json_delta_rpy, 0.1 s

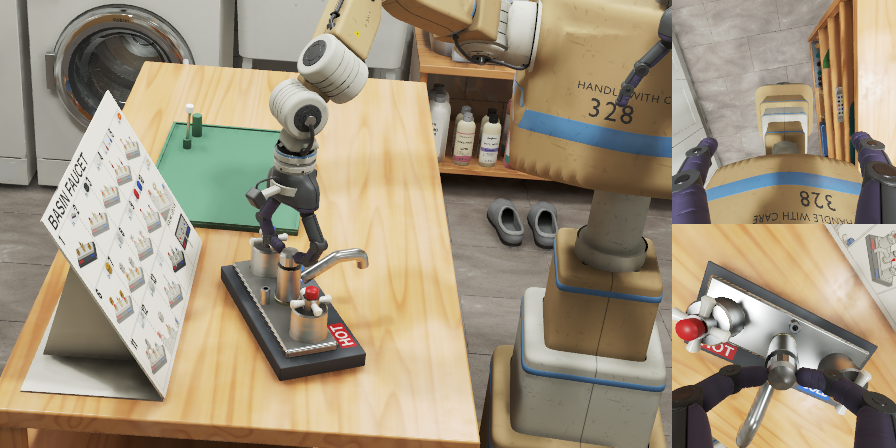R 424 -527 972, 1 0 -100, -59 -81 0, 23, tips 0 -22 129, 0 18 130. L 284 -8 1226, 0 0 -100, 0 -100 0, 126, tips 0 75 146, 0 -74 147. Base. Camera 1813 -330 1810, -87 -8 -48, -14 99 8

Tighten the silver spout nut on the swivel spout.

{"right": {"position": {"x": -0.5, "y": 0.2, "z": 0.2}, "rotation": {"roll": -0.2, "pitch": -0.2, "yaw": -11.8}, "grip": 0.07, "thumb": {"thumb_x": 0.0, "thumb_y": 0.9, "thumb_z": -0.4}, "index": {"index_x": 0.0, "index_y": -1.6, "index_z": -0.7}}}
